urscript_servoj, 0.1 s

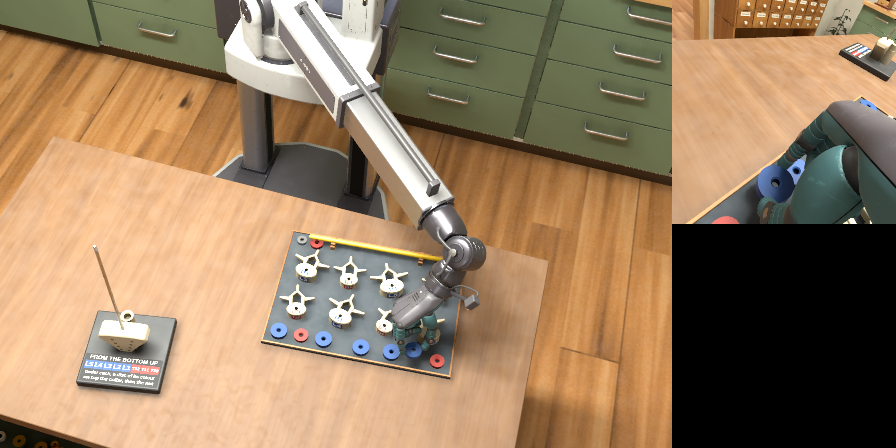R joints -47 84 282 -42 -80 119, 696 503 49, 30 17 -94, 52 -86 1, 13, tips 15 24 122, 15 70 123, 6 34 81, -8 29 73, -17 31 65. Torso joints 629. Base. Camera 1570 564 1615, -58 -15 -80, -29 96 3
servoj([-0.8206, 1.4698, 0.282, -0.7314, -1.3970, 2.0713])
rq_move(220)
set_thumb([0.015, 0.024, 0.122])
set_index([0.015, 0.070, 0.123])
set_middle([0.006, 0.034, 0.081])
set_ring([-0.008, 0.029, 0.073])
set_little([-0.017, 0.031, 0.065])
set_torso([0.629])
set_base([0.000, 0.000, 0.0000])

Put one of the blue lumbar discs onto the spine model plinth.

servoj([-0.7969, 1.5235, 0.268, -0.7250, -1.4213, 2.0171])
rq_move(253)
set_thumb([0.015, 0.029, 0.121])
set_index([0.016, 0.065, 0.123])
set_middle([0.006, 0.034, 0.078])
set_ring([-0.008, 0.029, 0.070])
set_little([-0.016, 0.030, 0.064])
set_base([0.000, 0.000, 0.0001])
